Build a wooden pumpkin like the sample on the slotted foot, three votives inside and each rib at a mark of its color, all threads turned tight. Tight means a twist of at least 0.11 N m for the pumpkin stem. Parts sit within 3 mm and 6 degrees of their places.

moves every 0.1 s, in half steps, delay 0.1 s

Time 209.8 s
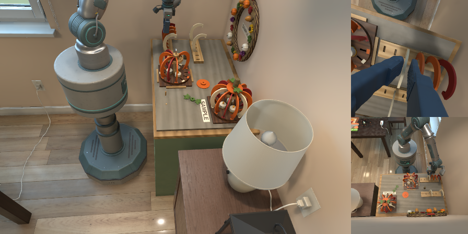C551 R491694573495600499491501600013e445562527

hold
hold
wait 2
R500498496
hold
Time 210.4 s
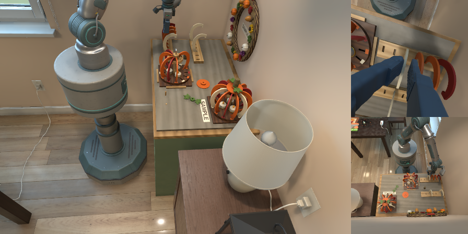C551 R491694573495600499490500600013e445562527

hold
hold
R497502494
R499508492
R499514494
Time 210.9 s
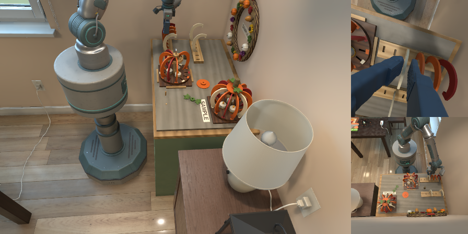C551 R491694573495600499490500600013e445562527

R500520498
R498528498
R498532498
R498526498
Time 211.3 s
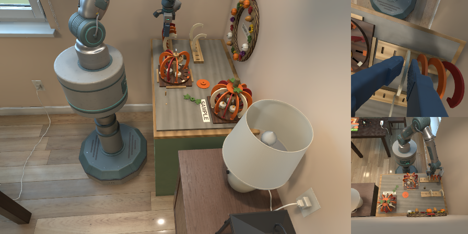C551 R491700572495600499490500600013e448564529

R498520498
R498510496
R498504496
R500500496
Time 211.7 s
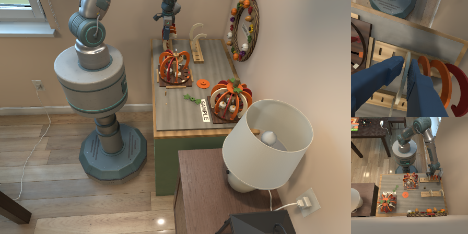C551 R491704572495600499490500600013e450566531

R500500496500502502487
hold
R498496496500500500500
hold
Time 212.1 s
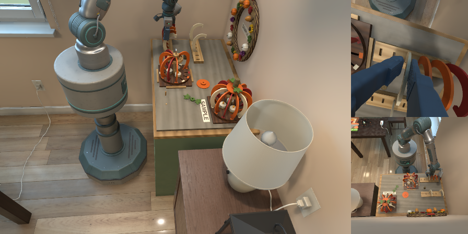C551 R491705572494600499491500600013e451567531

hold
hold
hold
hold
R498468498
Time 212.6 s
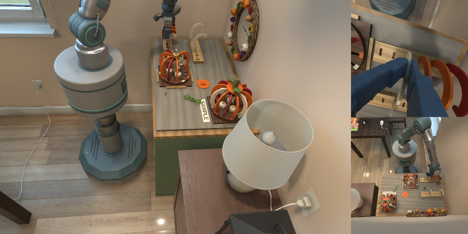C551 R491704572495600499491500600005e450566531

R498438498
R498418498
R499416494500496500500
R508428475500482500500
